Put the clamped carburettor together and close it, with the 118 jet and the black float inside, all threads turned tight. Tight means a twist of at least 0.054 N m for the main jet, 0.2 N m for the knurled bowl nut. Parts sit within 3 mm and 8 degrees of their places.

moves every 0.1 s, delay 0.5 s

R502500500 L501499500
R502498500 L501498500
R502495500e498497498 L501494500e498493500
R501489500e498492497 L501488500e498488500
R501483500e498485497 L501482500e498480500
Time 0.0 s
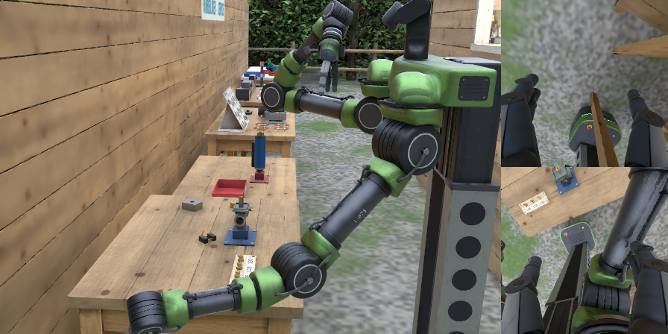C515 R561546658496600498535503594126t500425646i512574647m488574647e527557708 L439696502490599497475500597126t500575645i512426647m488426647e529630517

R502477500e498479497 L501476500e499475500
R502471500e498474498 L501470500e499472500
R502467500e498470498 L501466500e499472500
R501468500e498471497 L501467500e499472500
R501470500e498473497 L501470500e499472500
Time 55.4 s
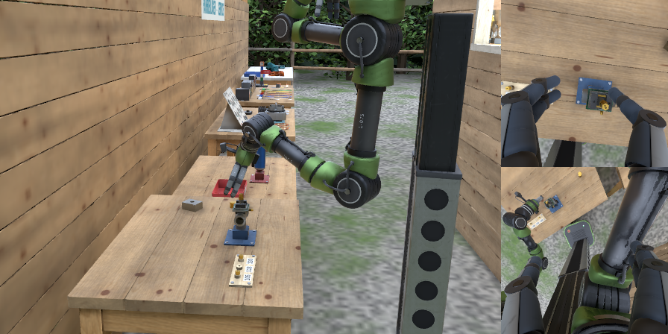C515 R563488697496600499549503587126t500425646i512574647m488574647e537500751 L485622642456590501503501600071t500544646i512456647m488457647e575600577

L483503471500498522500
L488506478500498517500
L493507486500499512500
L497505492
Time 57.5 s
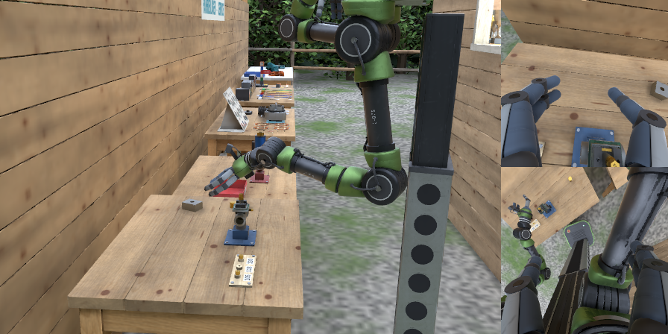C515 R568488714496600500554503584126t500425646i512574647m488574647e545501768 L472621647418557505505500600071t500544646i512456647m488457647e591598581

B512436460
B512435459
B513434459
B512435460
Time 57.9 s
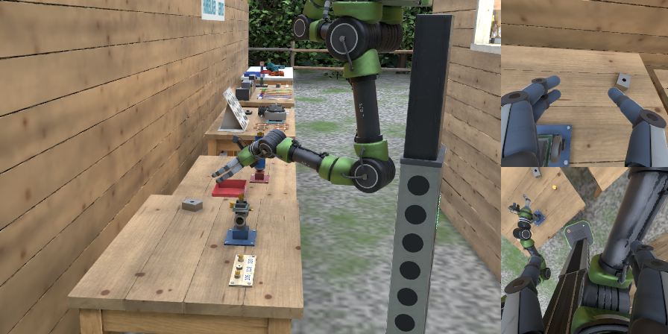C515 R579488741496600500562503578126t500425646i512574647m488574647e560500795 L477621684419557513515500599071t500544646i512456647m488457647e589598604

B512437461
B512440462
B511443464
B510447467
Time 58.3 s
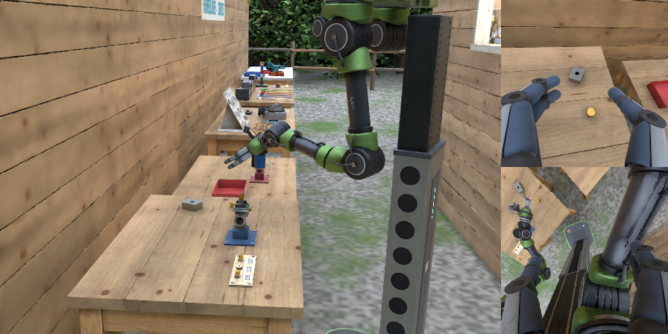C515 R595488773496600500571503570126t500425646i512574647m488574647e583500828 L487621728421557522527500596071t500544646i512456647m488457647e589598635

B510452470
B509457473
B507463477
B506470481
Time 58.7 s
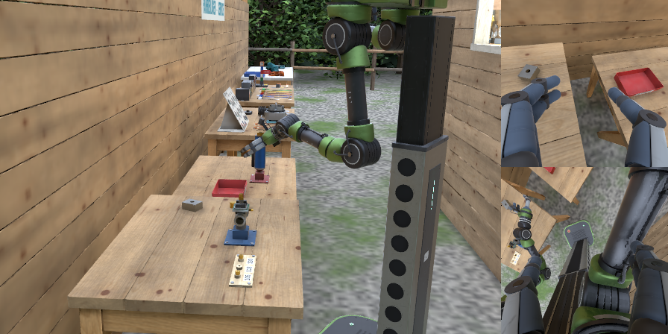C515 R618488804496600501580503560126t500425646i512574647m488574647e616500863 L505621773424557532539500592071t500544646i512456647m488457647e594598671

B505477486
B504484490
B502492495
hold
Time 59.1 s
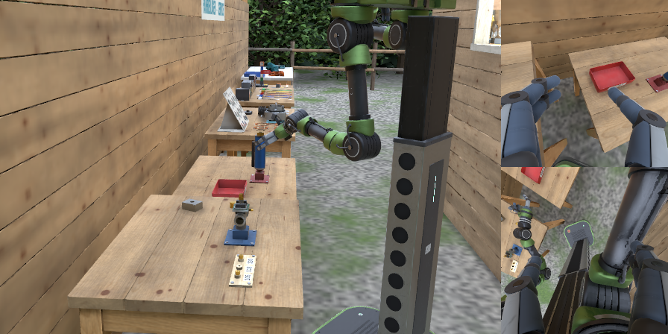C515 R632488820496600501584503554126t500425646i512574647m488574647e632500877 L517621798427557538546500589071t500544646i512456647m488457647e598598687

hold
hold
hold
hold
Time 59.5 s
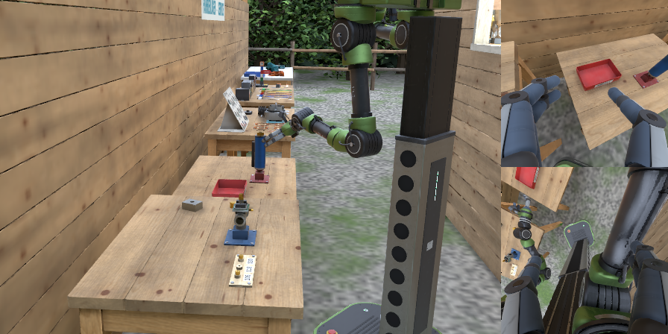C515 R640488828496600501586503551126t500425646i512574647m488574647e643500887 L524621810429557540549500587071t500544646i512456647m488457647e601598699

hold
hold
hold
hold
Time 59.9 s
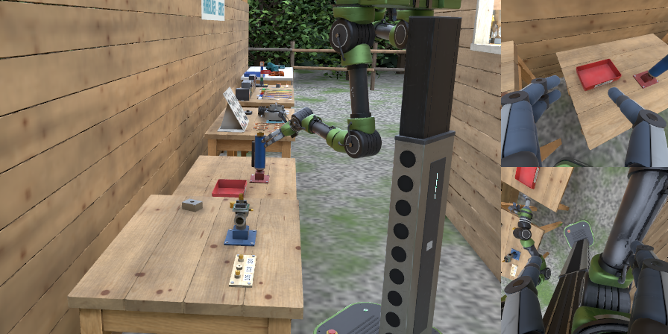C515 R639488827496600502586503551126t500425646i512574647m488574647e644500887 L524621809429557541549500587071t500544646i512456647m488457647e601598699

L487500494t500501500m500499500
L474501490
L458503484
L447504478500500499500
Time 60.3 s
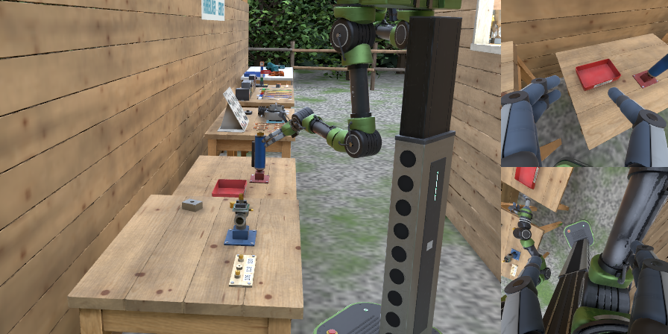C515 R640488828496600501586503551126t500425646i512574647m488574647e645500887 L524621810429557541549500587071t500544646i512456647m488457647e601598699

L441505471
L438505466499500499500
L440506462
L442507459
